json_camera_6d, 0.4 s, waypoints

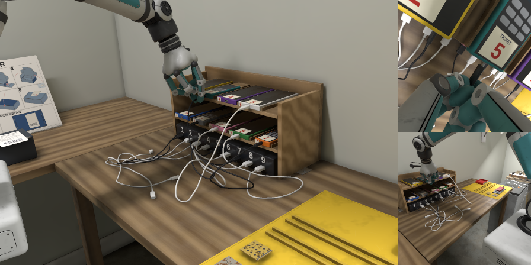R -11 -97 1101, 41 87 27, 32 13 -94, 5, tips 0 -4 145, -21 7 90, 7 11 148, 15 3 114, 8 -5 117. Base. Camera 459, -7 -94 -34
{"arm": {"position": [-0.011, -0.097, 1.101], "rotation": [0.852, -0.474, 0.225, 0.322, 0.133, -0.938], "gripper": 0.005, "thumb": [0.000, -0.004, 0.145], "index": [-0.021, 0.007, 0.090], "middle": [0.007, 0.011, 0.148], "ring": [0.015, 0.003, 0.114], "little": [0.008, -0.005, 0.117]}, "base": [0.000, 0.000, 0.000]}

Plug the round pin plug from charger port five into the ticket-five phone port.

{"arm": {"position": [-0.010, -0.099, 1.102], "rotation": [0.869, -0.457, 0.189, 0.289, 0.159, -0.944], "gripper": 0.000, "thumb": [0.000, 0.002, 0.142], "index": [-0.020, 0.007, 0.093], "middle": [0.005, 0.003, 0.144], "ring": [0.014, -0.004, 0.108], "little": [0.012, 0.000, 0.110]}, "base": [0.000, 0.000, 0.000]}
